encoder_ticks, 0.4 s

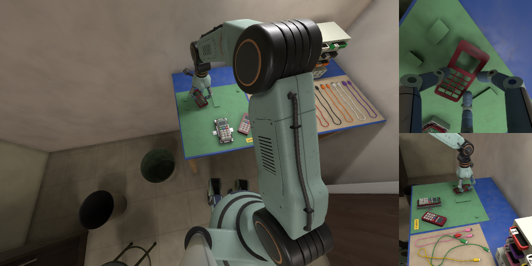R joints -23 38 79 -5 53 84, 522 228 35, 0 0 -100, 52 -85 0, 48, tips 0 -38 146, 23 18 145, -23 18 145. Torso joints 217. Base. Camera 36 213 619, 41 2 -91, 5 -100 0
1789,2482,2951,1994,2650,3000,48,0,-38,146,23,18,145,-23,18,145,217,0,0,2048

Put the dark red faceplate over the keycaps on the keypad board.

1820,2303,3248,1995,2534,3070,33,0,-29,144,21,13,143,-21,13,143,217,0,0,2048
